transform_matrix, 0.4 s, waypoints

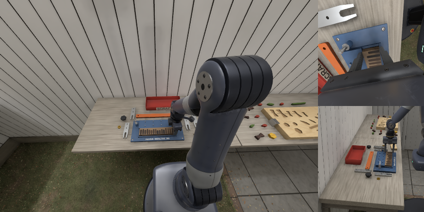R 365 38 47, -1 0 -100, -100 -8 1, 51. Base. Camera 19 151 673, 66 -2 -75, -4 -100 0
matrix: 0.083 -0.996 -0.011 0.365 -0.997 -0.083 0.000 0.038 -0.001 0.011 -1.000 0.047; gripper: 0.051
base: 0.000 0.000 0.000

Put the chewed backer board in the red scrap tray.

matrix: 0.002 -1.000 0.001 0.364 -1.000 -0.002 -0.002 0.035 0.002 -0.001 -1.000 0.052; gripper: 0.040
